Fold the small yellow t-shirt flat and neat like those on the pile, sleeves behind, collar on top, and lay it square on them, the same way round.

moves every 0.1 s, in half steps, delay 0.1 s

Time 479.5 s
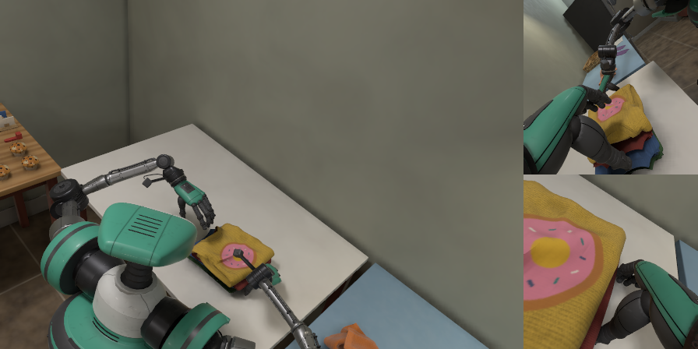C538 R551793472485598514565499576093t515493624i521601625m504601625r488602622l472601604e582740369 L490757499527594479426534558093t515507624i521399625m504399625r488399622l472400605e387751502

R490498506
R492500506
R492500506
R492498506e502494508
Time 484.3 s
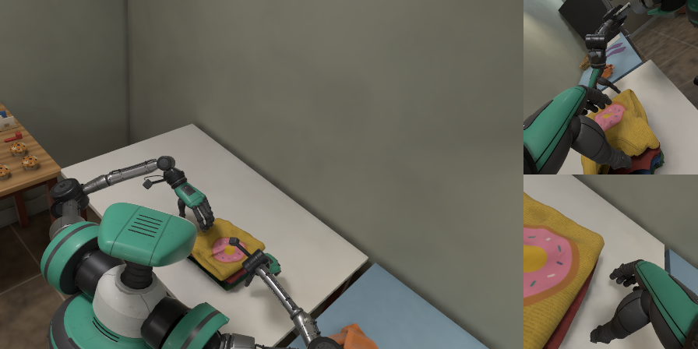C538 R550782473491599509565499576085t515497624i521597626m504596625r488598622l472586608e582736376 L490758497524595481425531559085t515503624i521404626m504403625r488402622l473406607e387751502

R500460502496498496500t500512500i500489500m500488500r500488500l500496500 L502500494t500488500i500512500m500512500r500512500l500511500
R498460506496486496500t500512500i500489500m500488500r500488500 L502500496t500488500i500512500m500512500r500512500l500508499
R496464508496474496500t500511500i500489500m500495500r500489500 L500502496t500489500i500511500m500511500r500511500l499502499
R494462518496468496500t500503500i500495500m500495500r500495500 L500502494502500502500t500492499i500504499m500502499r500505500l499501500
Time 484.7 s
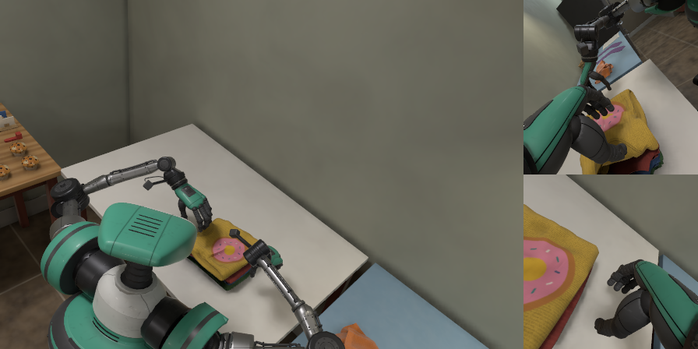C538 R550773473494600506561499579053t515512624i521581626m504580625r488582622l472577609e582732377 L490758496523596482425530559053t515487625i521420626m504419625r488419622l473421609e388751502

R490462528496466498500t500503500i500496500m500497500r500497500 Lt500501500i500502500m500501500l500502500
R486460536496466498500t500502500i500497500m500498500 L502502496502500502500t500499500i500501500m500502500r500501500
R482462540496464496500t501514498i500491499m500496499 L502502496t501488498i500508499m500505499
R478464544496464496500t500502500i500499500m500499500 L500502494500500502500t500499500i500501500m500502500
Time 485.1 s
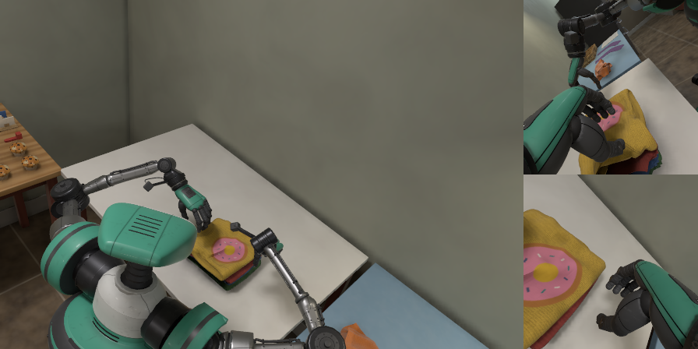C538 R548765478495600501540501592042t515518624i521574626m504575626r488575622l472577609e582730381 L490759495522596483424528559043t515482624i521425625m504424625r488424622l473423609e388751503

R476468546496464498500t500498500i500502500 L500502494500500502500t500502500
R474474546496464498500i500504500e488484548 L502502496502500502500
R472482544496464496500 L502502496
R470490540496464496500 L500502496502500502500
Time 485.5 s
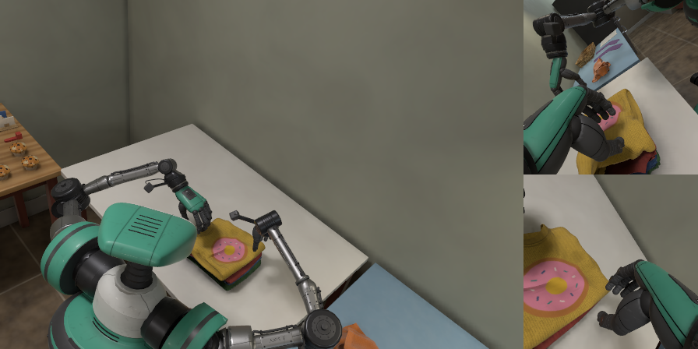C538 R543759488498600497514504599038t515520624i521573625m504574625r488575622l472577609e580727391 L490759494521596484424526559039t515480624i521426625m504426625r488425622l473423609e388751503

R468494536498466498500 L500502496
R464500534498466500500 L502502496
R462504536498466500500 L502504496502500502500
R458504540498466500500 L502504496
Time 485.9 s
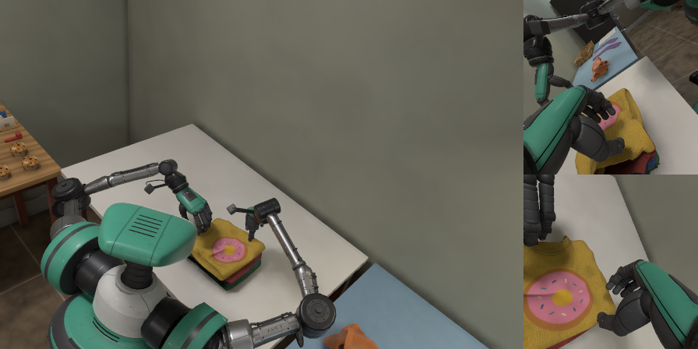C538 R537757496501600494488506599039t515520624i521574625m504574625r488575622l472577609e577726402 L490760493520597485424525560039t515480624i521426625m504426625r488425622l473423609e388751503

R456504542498466498500e472500554 L502504496
R456506542498466498500e470502552 L502504496500500502500
R458508542500466500500e468502550 L500504496502500502500
R460510540500466500500e466508550 L502504496502500502500
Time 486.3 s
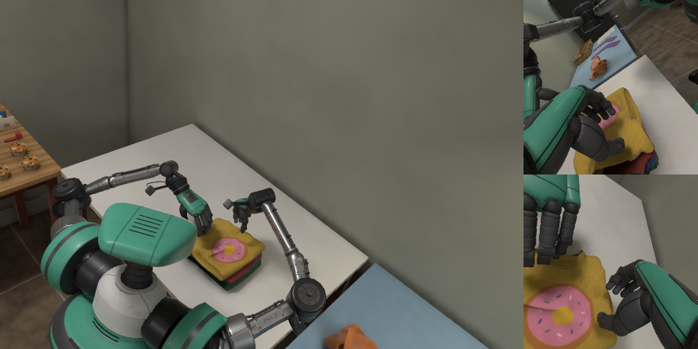C538 R528758506504600492463509593039t515520624i521574625m504574625r488575622l472577609e571727413 L491761492518597485423523560039t515480624i521426625m504426625r488425622l473423609e389751503

R462510536498468498500 L502504496
R464510532498468498500 L502506498500500502500
R468508528500468500500 L502504498502500502500
R476510522498470500500 L502504498
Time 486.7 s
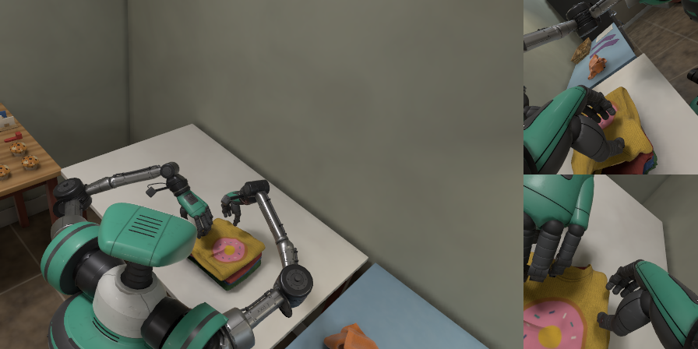C538 R520761514507599492442511581039t515520624i521574625m504574625r488575622l472577609e563729424 L491762492517598486423522560039t515480624i521426625m504426625r488425622l473423609e389751503

R482512516498470498500 L502506496502500502500
R488510510500472500500 L502510498502498504500
R492512506500476500500 L502512498
R496514502 L502514496502500502500
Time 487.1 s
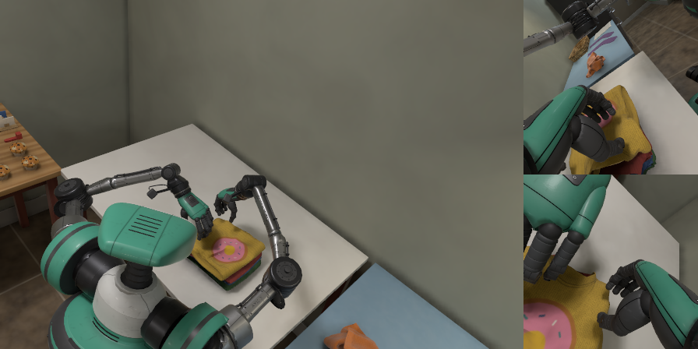C538 R516763518509599493425512565039t515520624i521574625m504574625r488575622l472577609e557731431 L492764491515598488422519560039t515480624i521426625m504426625r488425622l473423609e390751503

R498516500500496498500 L502518496504502504500
R502518500 L502520498
R502520498500500500500 L502520498502500502500
R500522498 L500520498502500502500
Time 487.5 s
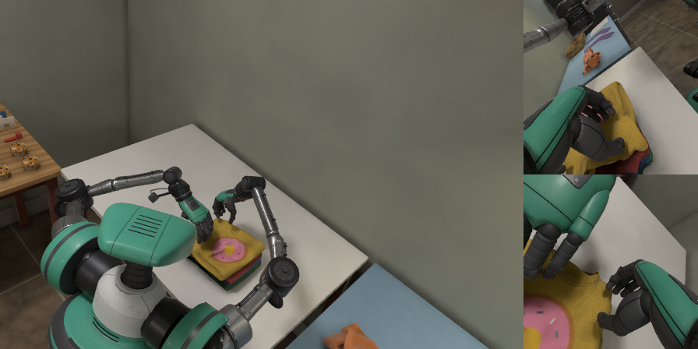C538 R515767518510599493422512561039t515520624i521574625m504574625r488575622l472577609e556733432 L492768491513599490422516561039t515480624i521426625m504426625r488425622l473423609e391752503

R500522500 L500518498502500504500
R500520500e502504498 L502518498502500504500
R500520500e502502498 L502518498
R500520498 L502516498502500502500
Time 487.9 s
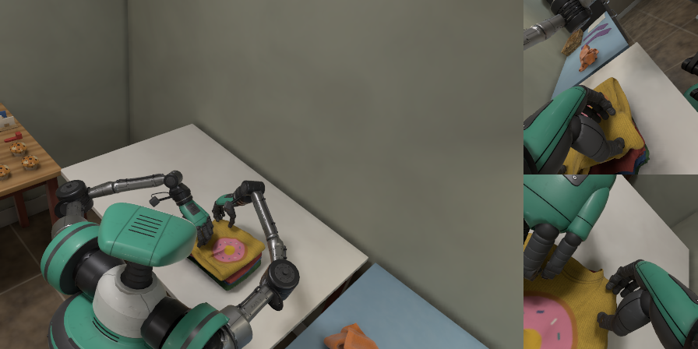C538 R516771518510599493422512561039t515520624i521574625m504574625r488575622l472577609e557735431 L492772491511599491422514561039t515480624i521426625m504426625r488425622l473423609e391753503

R498518498 L500514498
R500510500
L500502500
hold
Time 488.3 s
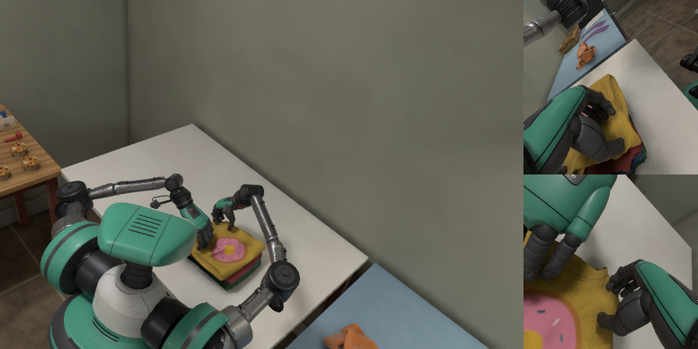C538 R516775518510599493422512561039t515520624i521574625m504574625r488575622l472577609e557736431 L492775490510599492422513561039t515480624i521426625m504426625r488425622l473423609e391753503

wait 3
Rt500505500i500496500m500495500r500495500l500495500 L502500498t500496500i500505500m500505500r500505500l500505500
R502500498
R504500496i500496500m500495500r500495500l500495500 L504500496i500505500m500505500r500505500l500505500
R504500496t500504500i500496500m500495500r500495500l500495500 L504500496t500497500i500505500m500505500r500505500l500505500
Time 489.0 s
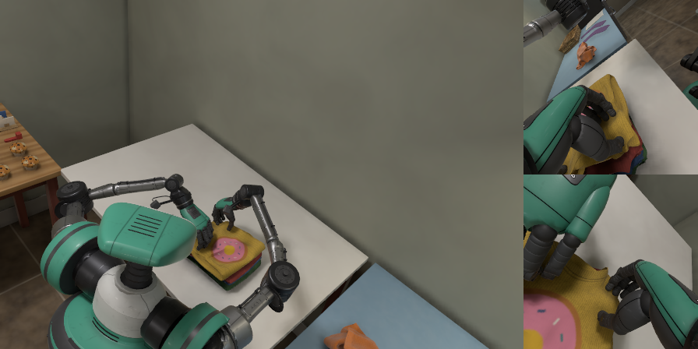C538 R516775518510599493422512561032t515523624i521571625m504570625r488571622l472573609e558737431 L493775490510599492422513561033t515478624i521430625m504430625r488429622l473427609e391754503

R504500496i500496500m500495500r500495500l500495500 L504500496t500497500i500505500m500505500r500505500l500505500
R504502496t500504500i500496500m500495500r500495500l500495500 L504500496t500497500i500505500m500505500r500505500l500505500
R504502496t500504500i500496500m500494500r500495500l500495500 Lt500497500i500505500m500505500r500505500l500505500
R504500496t500504500i500495500m500494500r500495500l500495500 L504502498t500496500i500505500m500505500r500505500l500505500
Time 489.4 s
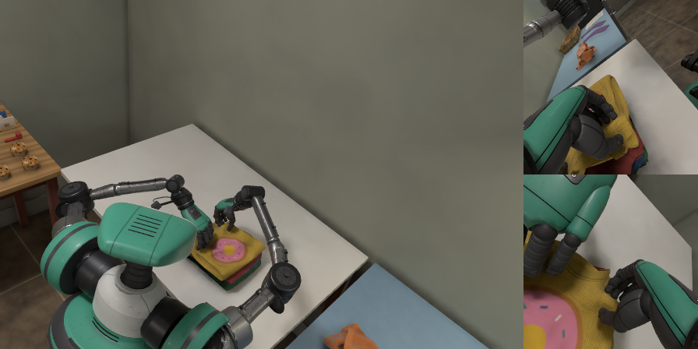C538 R517775517510599493422512561024t515527624i521566625m504565626r488565622l472567609e558737430 L493775490510599492422512561024t515475624i521436625m504435625r488435622l473433609e392754503

R504500498t500504500i500495500m500494499r500495500l501495500 L504502498i500505500m500505500r500505500l500505500
R504500498t500505500i500495500m500494499r500495500l501495500 L504500496t500496500i500506500m500505500r500505500l500505500
R504502496t500505500i500494500m500494500r500495500l500495500 L504500496t500495500i500506500m500506500r500505500l500505500
Rt500506500i500494500m500495500r500495500l500495500 Lt500495500i500507499m500506499r500506500l500505500
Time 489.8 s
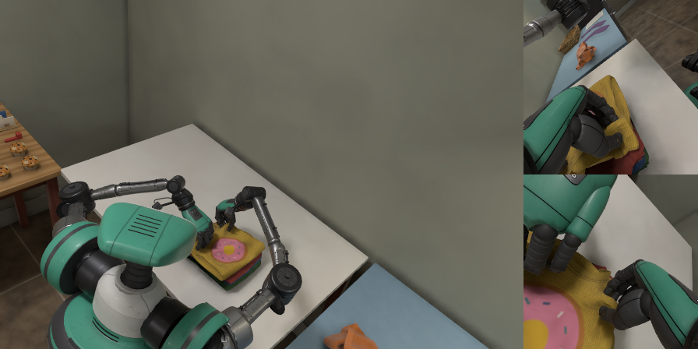C538 R517776517510599493422512561016t515530625i521562626m504559626r488560622l472561609e559737430 L494775489510599492422513561017t515472624i521440626m504440626r488440622l473439609e393754504

R502500498t500507499i500493499m500494499r500495500l500495500 L502500498t500494500i500507499m500506499r500506500l500505500
Rt500508499i500491499m500493499r500494500l500495500 Lt500493499i500507499m500506499r500506500l500505500
Rt500504499i500491499m500493499r500494500l500495500 Lt500492499i500506499m500505500r500506499l500505500
Ri500491499m500492499r500495500l500495500 Lt500496499i500507498m500506499r500505499l500505500
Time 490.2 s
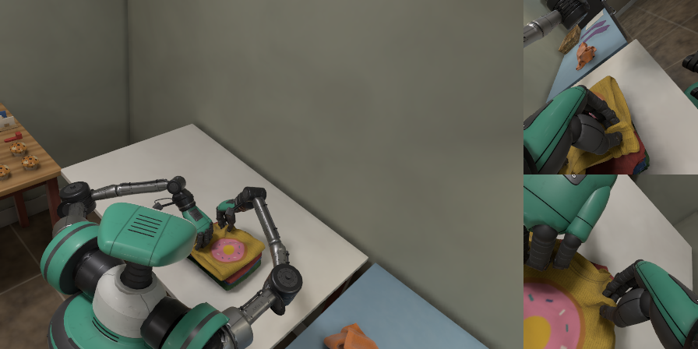C538 R518776517510599493422512561009t515532625i521557627m504554627r488552622l472554609e559737429 L495775489510599492422513561008t515470625i521447626m504447626r488448622l473446609e393754504

Rt500507498i499495498m500496498 Lt501489497i499506498m500503498
Rt502523493i498488495m501492496 Lt503472490i498514494m500507496
Rt504538484i498482491m502489493 Lt505458481i497521490m501510494
Rt506547476i498477488m502485492 Lt506456477i498524488m501512493
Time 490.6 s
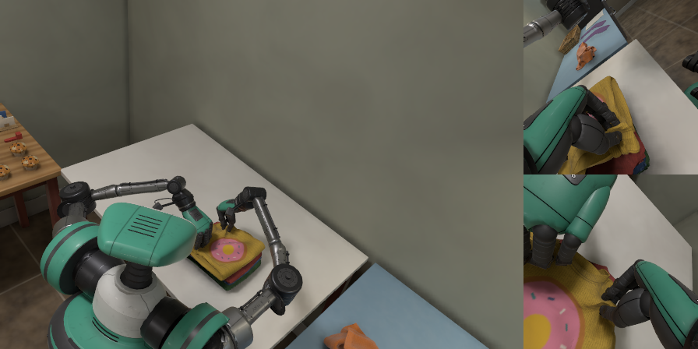C538 R518775517510599493422512561005t515532625i521551626m503552627r488547622l472549609e559737429 L495775489510599492422513561004t515468625i521449626m504449626r487451622l473451609e393754504

Rm501485491
Lt506457477i497525487m502513493
Rt506543476i497474487m502484491 Li497526487
Lt506457477m504513494
